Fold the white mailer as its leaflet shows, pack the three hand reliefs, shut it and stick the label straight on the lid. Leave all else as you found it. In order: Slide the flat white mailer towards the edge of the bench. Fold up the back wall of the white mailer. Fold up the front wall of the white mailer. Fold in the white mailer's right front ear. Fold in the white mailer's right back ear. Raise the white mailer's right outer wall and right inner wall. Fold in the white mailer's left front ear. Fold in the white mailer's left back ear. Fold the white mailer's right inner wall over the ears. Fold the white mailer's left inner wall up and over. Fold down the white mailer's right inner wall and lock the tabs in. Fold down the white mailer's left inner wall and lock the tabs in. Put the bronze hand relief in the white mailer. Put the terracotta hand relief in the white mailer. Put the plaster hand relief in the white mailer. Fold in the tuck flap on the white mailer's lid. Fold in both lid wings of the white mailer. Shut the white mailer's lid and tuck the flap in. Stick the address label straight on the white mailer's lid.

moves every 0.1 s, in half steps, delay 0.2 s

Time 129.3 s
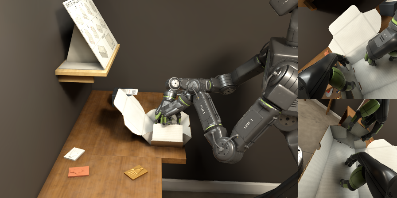C525 R527695586498600499462498408049t515515624i524578626m506579625r490540566l479539559e606651628 L527675551500600501600500497064t515492625i524412626m506413625r490460566l479461559e578662486

Rt499508500i500504500 L494520432
Rm500501500 L495528436
L494538444
L494546450
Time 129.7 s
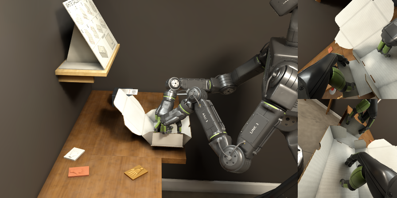C525 R527695586499600499462499408050t515515624i524579625m506579625r490540566l479539559e606651628 L526678536500600500600500497064t515493625i524414626m506413625r490460566l479461560e583662471

Rt500507500 L496552460
L498552470
Rm501501500 L497546478
Ri501504501 L497540484
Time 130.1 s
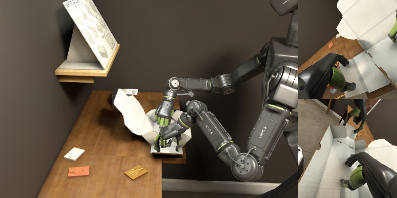C525 R527695586499600500462499408050t515515624i523579625m506579625r490540566l479539559e606651628 L526689526500600500600500497064t515493625i524414626m506413625r490460566l479461560e590662462

L498526490
hold
Rm500499500 L500500498
Rm499499500 L500490500502500500500i500500499
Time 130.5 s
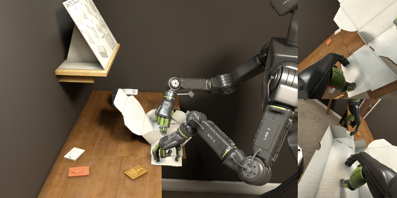C525 R527695586499600499462499408050t515515625i524579626m507580625r490540566l479539559e606651628 L525695523499600500600501497064t515493625i524414626m506414625r490460566l479461560e592662460

L499462506506500499500
Rt499506499 L499436513510500500500e478492501
L501424522516500499500e475492505
L502424528520500498500e479496515
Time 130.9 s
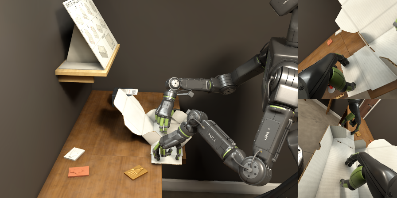C525 R527695586499600499461499408050t515515625i524579626m506579625r490540566l479539559e606651628 L525690524500600503600500497064t515493625i524414625m506414625r490460566l479461560e590661459

L502426538522500499500e479500525
L502428547524500499500e478502531
Ri500505500 L504436546526500499500
L503444542526500499500
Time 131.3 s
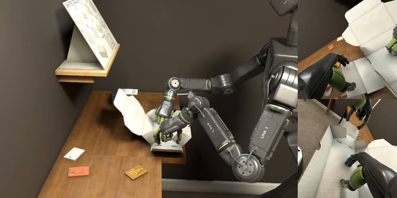C525 R527695586499600499461498408050t515514624i524579626m506579625r490540566l479539559e606651628 L526673531500598519600501497064t515493625i524414625m506414625r490460566l479461560e585661464

Rt499506500 L502454540526500499500
L502462538524500499500
L499478525516500499500
L498492509
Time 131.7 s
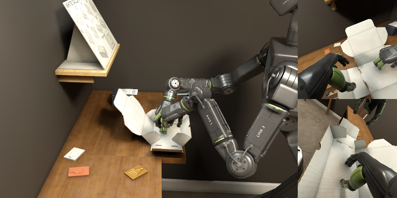C525 R527695586499600499461498408050t515515624i523579625m506579625r490540566l479539559e606651628 L527661542501593538600500497064t515493625i524414625m506414625r490460566l479461560e584662471

Rt499506501
hold
hold
Ri501503500
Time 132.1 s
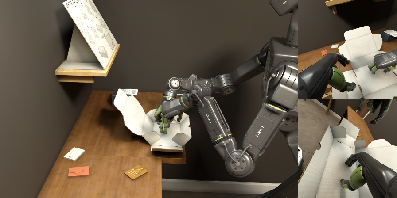C525 R527695586499600499462499408051t515514624i524580625m506579625r490540566l479539559e606651628 L527659544501591542600500497064t515493625i524414625m506414625r490460566l479461560e583663471

L498500500
Ri501502500 L496502499
hold
hold
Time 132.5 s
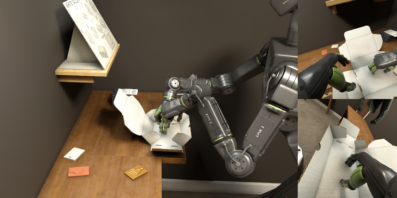C525 R527695585499600500461499408051t515514625i524581625m506579625r490540566l479539559e605651628 L527660544501591542600500497064t515493625i524414625m506414625r490460566l479461560e583662471

Ri500501500
Ri500500501 Lt500502500i500497500m500499500
Rt499506499 Lt500513499i499485497m500491498r499499505l500501501
Lt498527495i498471491m499476494r498488531l500500518
R506526501i500500501 Lt499534487i498464484m498467488r496452548l496477542
Rt500507499i500499500 Lt501529485i498475487m498470487r497416531l492434536
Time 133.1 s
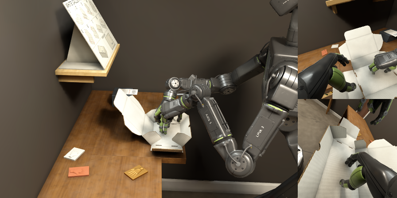C525 R527695585499600499462499408052t515514625i524581626m506579625r490540566l479539559e606651628 L526660544501591542600500497079t515500624i523404624m506408624r490460570l479461561e583662471

Lt500517487i499485490r500429509l490416504
Lt501508493m499489493l494442485
Rt500508500 Lt500503496r501485493l499475482
Lr500491495l500493492
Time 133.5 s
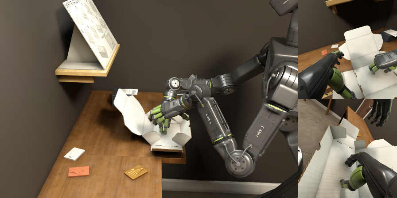C525 R527695585498600498462498408052t515513624i524581626m506579625r490540566l479539559e606651628 L526660544501591542600500497096t515534609i521372608m504374611r487381611l470389596e583662471

L494520501511494494500t500501499l500496495
Ri500498499 L488552501530486486500
Rt500508500 L485568499539482482500l500499499
Ri499497499 L487564499537482482500
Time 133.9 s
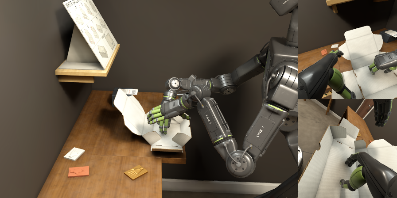C525 R527695585499600499462498408052t515514624i524581626m506579625r490540566l479539559e606651628 L526663544503588548600497500096t515536606i521371607m504370608r488370605l469375584e589665471

Rt500509500i499498500 L491552504530484486500
L494542509522488489500
Ri500498501 L496528519515492493500
Rm501501501 L500514529
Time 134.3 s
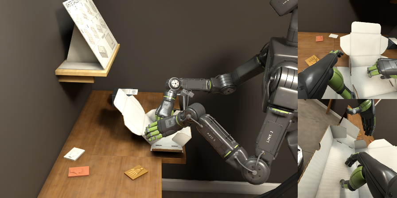C525 R527695585499600500462499408051t515514624i523579625m506579625r490540566l479539559e606651628 L523675545506572569598483510096t515536606i521371607m504370608r488370605l469375583e601670472

L502506540
Rt500509500 L504502548500500500500
L510504537
L516506517
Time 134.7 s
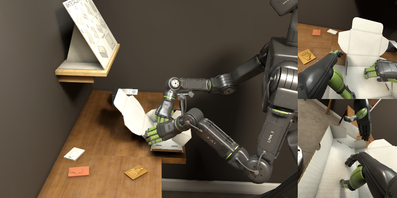C525 R527695585499600499462499408051t515514624i524579626m506579626r490540566l479539559e606651628 L523678553505568573597480511096t515536606i521371607m504370608r488370605l469375583e601671478

L525506501
Rm500500499 L533506493500504502500
L537510492501508504500
L539514490499508506500i498501501
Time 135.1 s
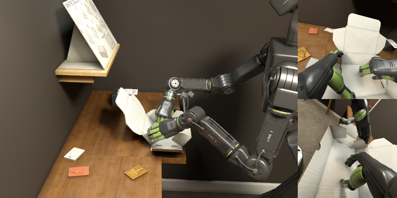C525 R527695585499600499461499408051t515514625i524579626m507580626r490540566l479539559e606651628 L528679556505568573598481511096t515536606i522370606m504370608r488370605l469375583e605672478

Rt500509500i500499500 L536520488500510508500i497501502
Rm500500501 L532526487502516508500i497502502
L522534489502516512500i496503502e520488449
L510538492504514518500i495504503e520488457
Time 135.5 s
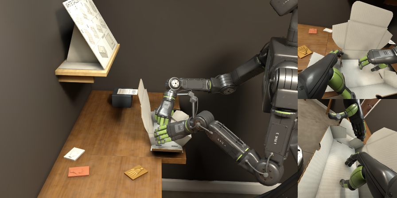C525 R527695585499600499461499408051t515514625i523579626m507580625r490540566l479539559e606651628 L536682554506568573599488504096t515536606i524367605m504370608r488370605l469375583e613671471

L501542496505510523500i494505503e528492469
L497546497507504531500
Rt501509499 L498540500505496525500i493506504
L499528504502490512500i492506504
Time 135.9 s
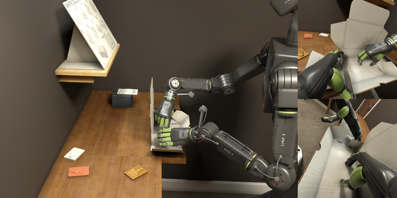C525 R528695585498600500461499408050t514514625i523579626m507580626r490540566l479539559e606651628 L538687552498566575599509495096t515536606i525368606m504370608r488370605l469375583e620669464

Ri501498500 L497520505500490502500i491506504
Rm499499499 Li491506503
Rt501508499 Li490506503
Li490506503
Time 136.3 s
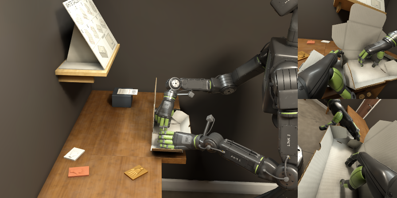C525 R528695585498600499461499408050t514515624i524579626m507580626r490540566l479539559e606651628 L538690553485562577598522500096t515536606i524369607m504370608r488370605l469375583e627671468

Rm500501500 Lt499500500i489506503
Lt489491507
Lt490482512
Lt491483511
Rt502508500 Lt493485507
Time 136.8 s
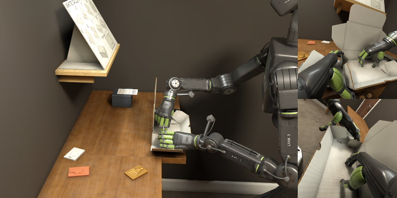C525 R528695586498600499461498408050t515515624i524579625m506579625r490540566l479539559e606651628 L538690553485562577597523500096t509532611i523369607m504370608r488370605l469375583e627671468

Lt494487504
Lt496487503
Ri500498499
Lt500496501
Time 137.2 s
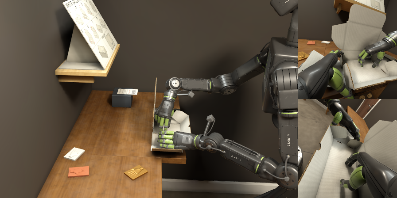C525 R528695586498600499461498408050t515515624i524579625m506580625r490540566l479539559e606651628 L538690553485562577597523500096t500512620i523369607m504370608r488370605l469375583e627671468

Lt500501500
Rt502507500
Lt500501500
Ri500501501 Lt500499500
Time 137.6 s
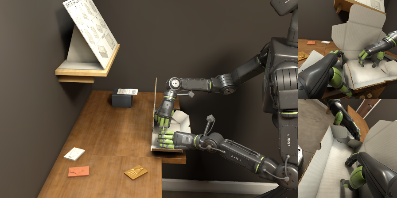C525 R528695586499600500462499408049t514515624i524578625m506580625r490540566l479539559e606651628 L538690553485563577597523500096t499506622i523369607m504370608r488370605l469375583e627671468

Rm501500501
L498510502499496486500
Rt503506501i500502501 L499506506497488478500
L499504506497486474500t499503499e507510535
Ri500503501 L499502506497488474500t501504499e489506517
